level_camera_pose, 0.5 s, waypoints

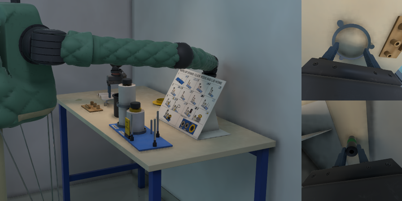R 310 604 2390, 0 100 0, 89 0 46, 32. L -200 640 2691, -1 100 0, -94 -1 -35, 76. Base. Camera 697, 0 24 97, 100 0 0
R577651848500600500589500546032 L450660923499600500406499465076 B500500500

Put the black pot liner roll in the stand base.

R577645847500600500589500546000
